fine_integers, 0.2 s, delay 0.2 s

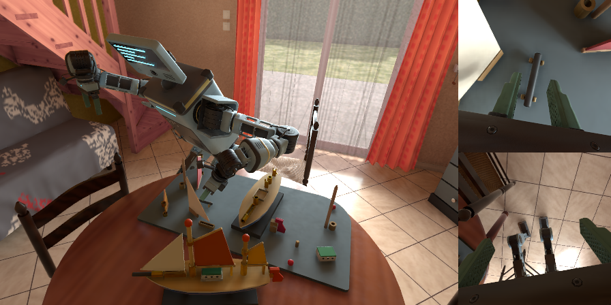R 476 -114 322, 0 0 -100, 0 -100 0, 110. L 309 439 69, 19 -45 -87, -92 -40 1, 34. Base. Camera 858 1113 779, -61 -60 -51, -71 71 1
47644,-11390,32227,-31410,-29,-25,11000,30946,43915,6863,23382,-15211,6076,3414,0,0,0

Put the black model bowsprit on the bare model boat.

47632,-11412,32259,-31407,-28,-30,11000,30953,43922,6061,23225,-15363,6075,3414,7,-13,1
